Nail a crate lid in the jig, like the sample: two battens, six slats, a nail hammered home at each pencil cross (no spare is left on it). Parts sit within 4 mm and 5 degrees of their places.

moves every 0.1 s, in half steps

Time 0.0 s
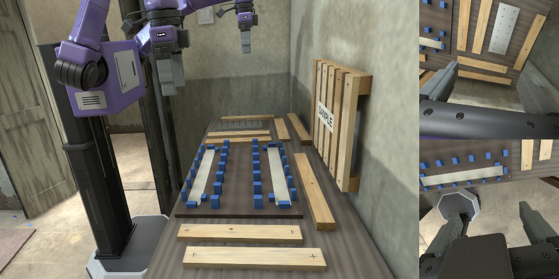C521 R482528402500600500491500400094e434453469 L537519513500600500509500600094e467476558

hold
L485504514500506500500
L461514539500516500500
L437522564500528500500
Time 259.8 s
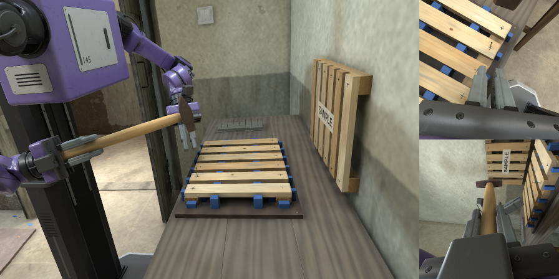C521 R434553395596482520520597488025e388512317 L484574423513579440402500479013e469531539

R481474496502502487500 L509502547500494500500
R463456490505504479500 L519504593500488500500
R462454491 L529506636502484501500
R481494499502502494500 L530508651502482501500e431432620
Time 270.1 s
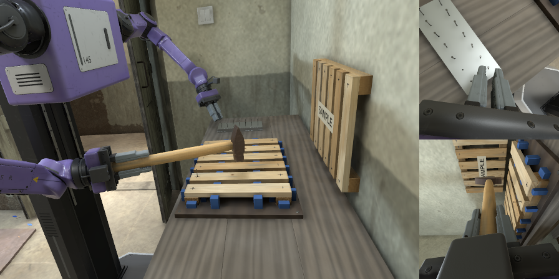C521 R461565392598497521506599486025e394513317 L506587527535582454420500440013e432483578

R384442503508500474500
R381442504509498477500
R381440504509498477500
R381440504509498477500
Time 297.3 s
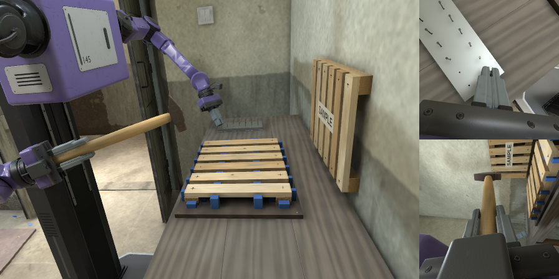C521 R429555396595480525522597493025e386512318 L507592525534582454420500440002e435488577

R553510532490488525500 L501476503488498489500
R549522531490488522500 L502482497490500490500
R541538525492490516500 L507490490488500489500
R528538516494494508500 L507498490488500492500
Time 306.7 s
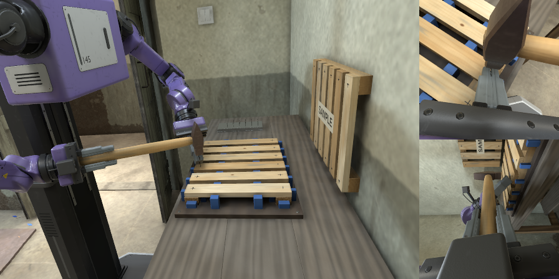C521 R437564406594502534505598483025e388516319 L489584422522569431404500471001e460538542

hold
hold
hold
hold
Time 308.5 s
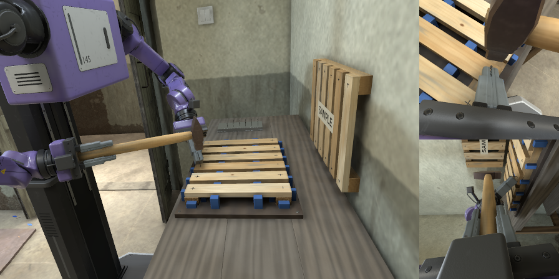C521 R437563406594500534506598483025e388515319 L489584422521569431404500471001e460538542

R499548504
R501460498
R502426497
R502438497
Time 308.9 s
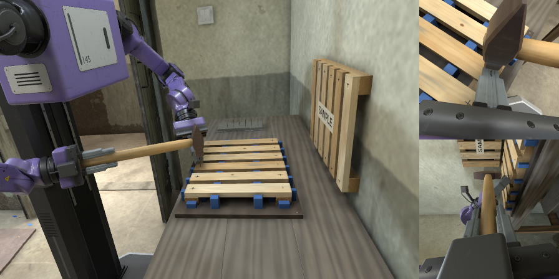C521 R437565406594501534505598483025e388516319 L489584422522569431404500471001e460538542

hold
hold
hold
hold
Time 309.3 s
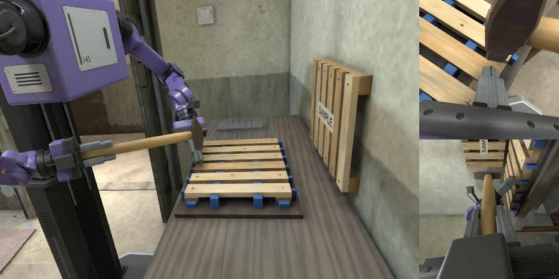C521 R437562406594501534506598483025e388514318 L489584422522569431404500471001e460538542

R499568504e491546520
R498616506
R499560504
R501452498
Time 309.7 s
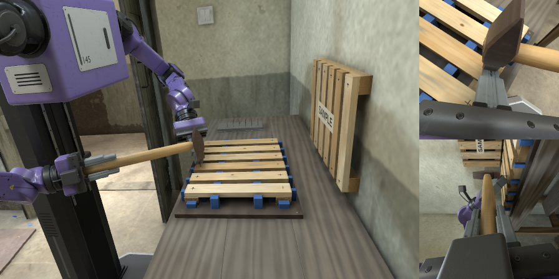C521 R437573406594496534510598484025e387522322 L489584422522569431404500470001e460538542

R503414495
R502428497
hold
R502486501502500494500
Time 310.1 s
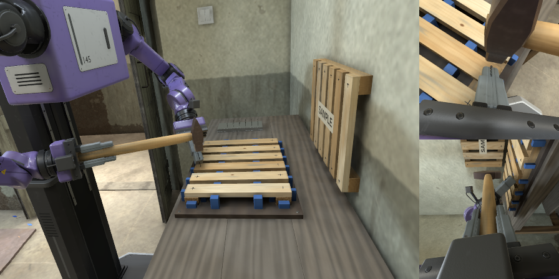C521 R437562406594501534505598483025e388514318 L489584422522569431404500471001e460538542

hold
hold
R501496498
hold
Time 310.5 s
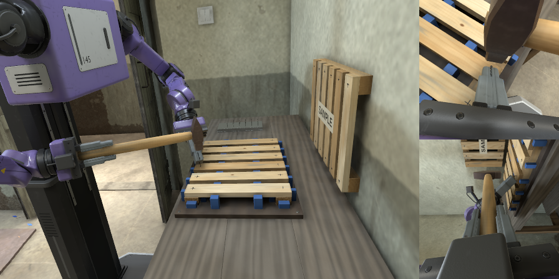C521 R437562406594501534505598483025e388514318 L489584422522569431404500471001e460538542

hold
R499560504
R498604506
R499554504
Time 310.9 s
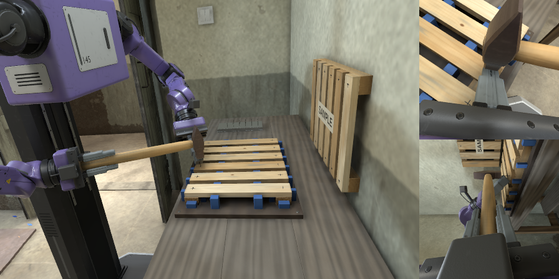C521 R437571406594499534507598483025e388518320 L489584422522569431404500471001e460538542

R501458498
R502422497
R504432498
hold
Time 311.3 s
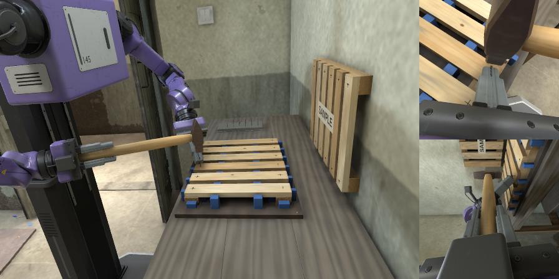C521 R437562406594502534505598483025e388514318 L489584422522569431404500471001e460538542

R500488500503500492500
R500494500
hold
hold
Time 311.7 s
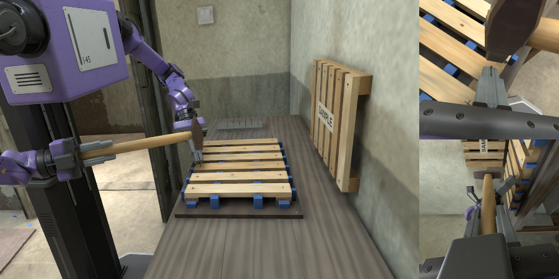C521 R437562406594501534505598483025e388514318 L489584422522569431404500471001e460538542

R501558503e490538518
R499598504
R499550502
R501460498
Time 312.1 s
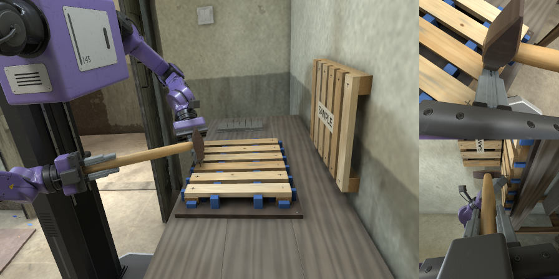C521 R437571406594498534508598484025e387521322 L489584422522569431404500471001e460538542

R502424497
hold
hold
R501488498
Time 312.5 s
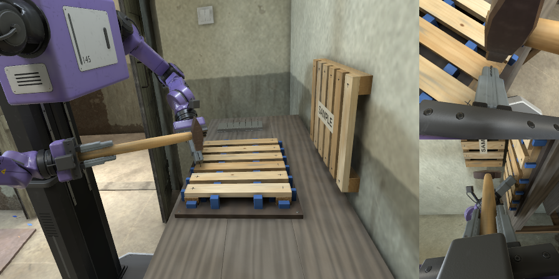C521 R437562406594501534505598483025e388514318 L489584422522569431404500471001e460538542

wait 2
R502496501
hold
R501534503
R498598506503500495500
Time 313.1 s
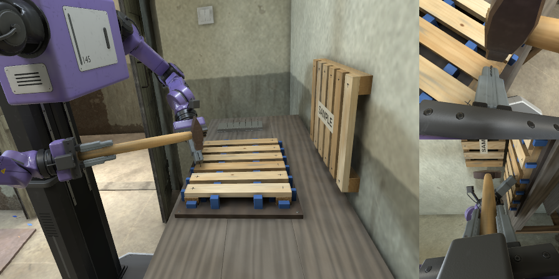C521 R437563406594501534505598483025e388514318 L489584422522569431404500471001e460538542

R499590504505500496500
R500498500
R502428497
R502418497
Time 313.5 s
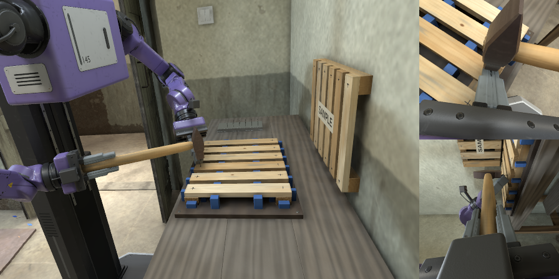C521 R437568406594501534505599485025e388518320 L489584422522569431404500470001e460538542

R503446499502500494500
hold
hold
R501496498
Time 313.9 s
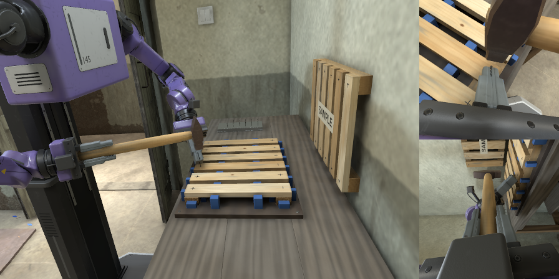C521 R437562406594500534505599485025e388514318 L489584422522569431404500471001e460538542

hold
hold
R494476501506500485500 L499506502502500501512
R489456502512498475500 L498502506
R484440502515498467500 L493480524
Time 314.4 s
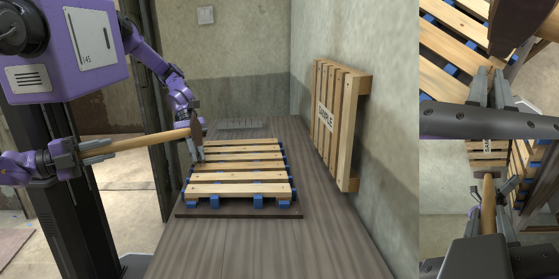C521 R437559406594495534509599487025e388514318 L489585422521569431404500471012e460538542

R482438502515498467500 L486454549
R486452503512500475500e492498502 L476436574e483452575
L473438586e471440585
L477458569
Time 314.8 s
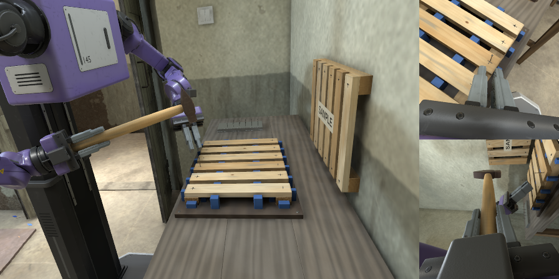C521 R435552406592481534522597494025e387515319 L486577432521569431404500470012e457531552

R498494499 L485476540
hold
hold
L500500500
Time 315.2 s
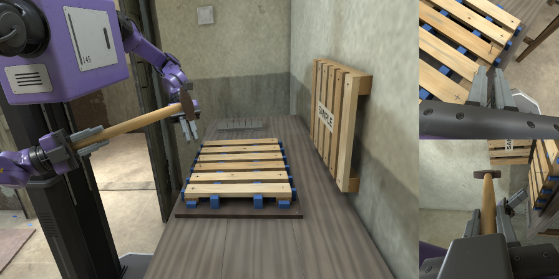C521 R434551406592481534522597494025e387514319 L484574437521569431404500471012e455527556

hold
R505488503500500493500
R515474506502500487500
R520468506503500485500
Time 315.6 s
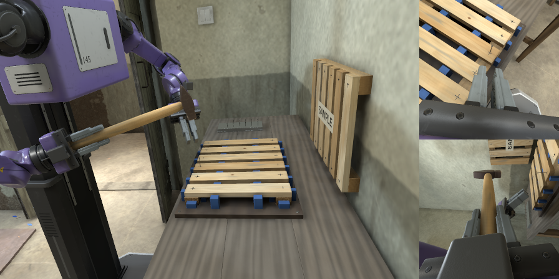C521 R435550406592480534523597494025e387514318 L484574437521569431404500471012e455527556

R517474504
R508568503496500517500
R499724502480500564500
R493716500
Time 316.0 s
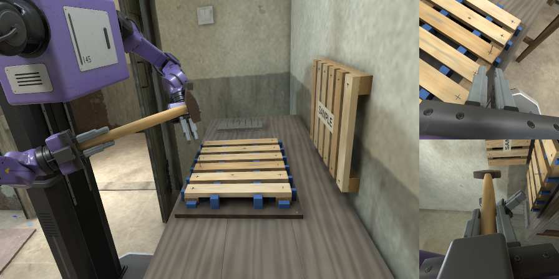C521 R437558407593488534516598492025e388517320 L484574437521569431404500471012e455527556

R498522499498500503500e496506502
R501356498514500454500
R501340498513500460500
R502396501510500463500
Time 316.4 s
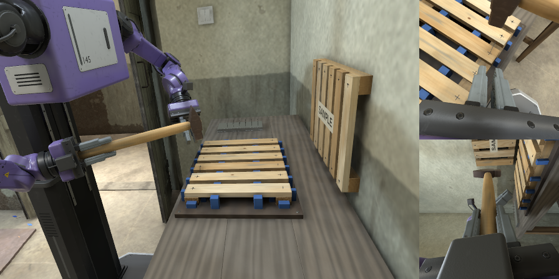C521 R437556407593487534517598492025e387516319 L484574437521569431404500471012e455528556

hold
hold
R498492499
hold
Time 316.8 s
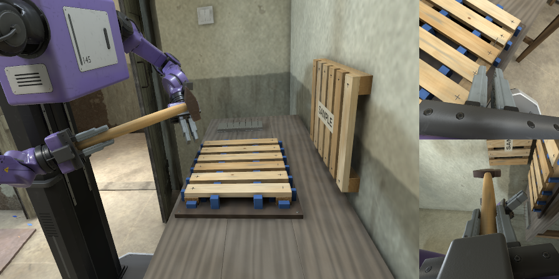C521 R437552407592481534522597493025e388515319 L484574437521569431404500471012e455528556

hold
hold
hold
R525516474500504500500
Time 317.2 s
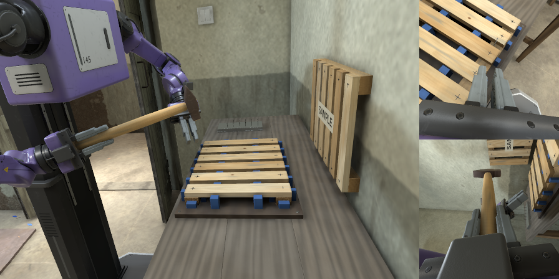C521 R437551407592481534522597493025e388515319 L484574437521569431404500471012e455528556

R550534444497510508500
R572550419495512514500
R579556409494514515500
R582558408495514514500
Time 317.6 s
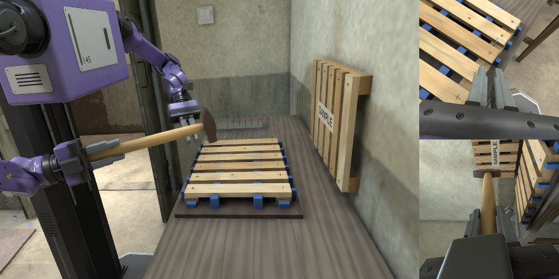C521 R448559395595492528512599489025e390510316 L484574437521569431404500471012e455528556

R578560410494514513500
R564574427496512509500
R546586447497508505500 L499500497502500501500
R526576469 L504506476513506502500
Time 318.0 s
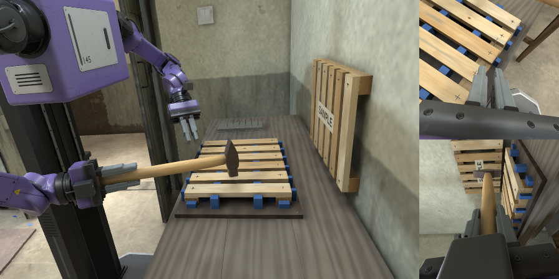C521 R457571384597500523504599486025e392509316 L484574437521570432404500471012e455528556

R513550485499502497500 L511510452525514505500
R506524495 L514512430535522505500
R502510497499502502510 L517514422542524507500
R501502498500502500505 L515514421543526508500
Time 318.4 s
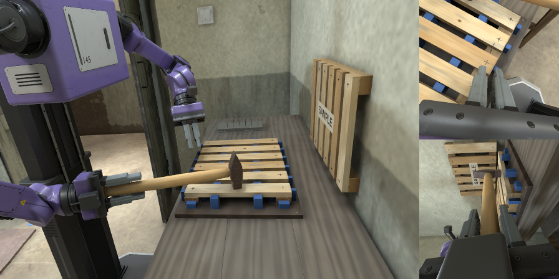C521 R459576383598501522502599485034e393513317 L487576426512582444402502481012e467530543

R500500500 L514512422543524508500e589488359
R507500497499502497500 L512514426543524508500
R514498493499506497500 L510518432543524508500
R522498489499508497500 L507526444543524505500
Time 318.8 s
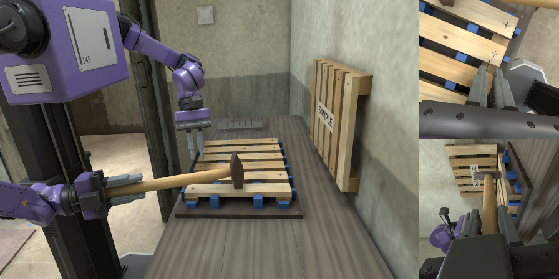C521 R460576382598500520503599485030e393513317 L489579415502593464400500494012e480528521

R523496487499510497500e495508504 L504532459542522502500
L501526477532516500500
R508498496
L501506498
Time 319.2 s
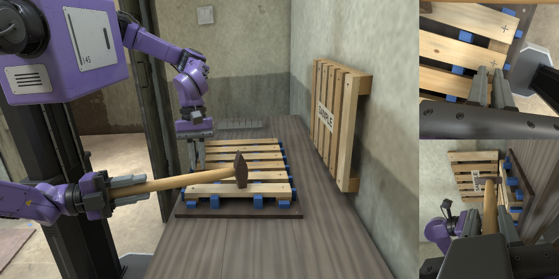C521 R462576381599499516503599485030e392514317 L489583410499598479400500503012e485523506

hold
hold
R502500501500500500470 L500500500
hold
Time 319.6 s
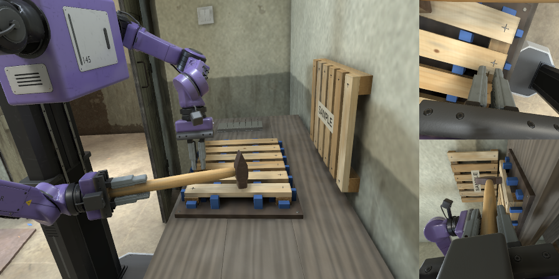C521 R462576381599499516503599485025e392514317 L489583410499598480400500503012e485523505

hold
hold
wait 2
R500492500
R500462500
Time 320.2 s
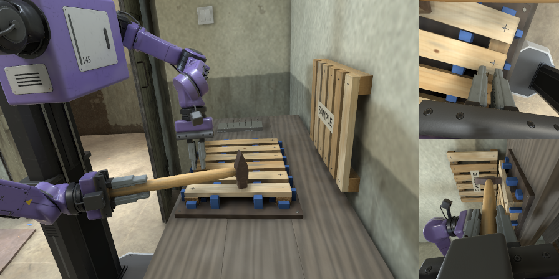C521 R462576381599500516502599485025e392514317 L489583410499598480400500503012e485523505

R500432500
R502432501
R502452501
hold
